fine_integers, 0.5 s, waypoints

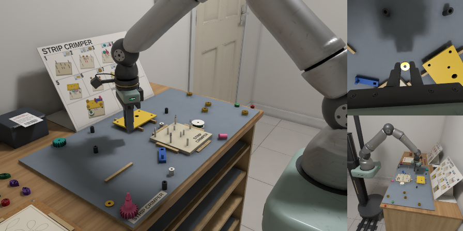R 601 74 68, 1 0 -100, 84 -54 1, 18. Base. Camera 23 670 486, 51 -74 -43, -82 -57 1
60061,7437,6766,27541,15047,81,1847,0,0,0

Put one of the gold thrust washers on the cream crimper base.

52707,-74,8174,23446,20928,-12,0,0,2,0
